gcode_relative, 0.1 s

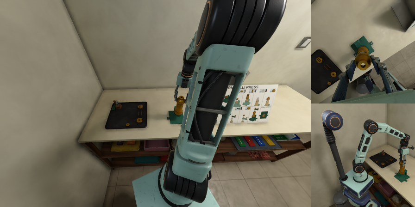R 413 -251 1022, 1 0 -100, -66 -75 0, 56. Base. Head -22 45. Camera -4 104 1498, 66 -27 -71, -38 -93 0

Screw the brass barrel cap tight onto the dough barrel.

G91 G1 X1.1 Y-1.2 Z-4.7 A0.0 B0.0 C0.0 S43.5
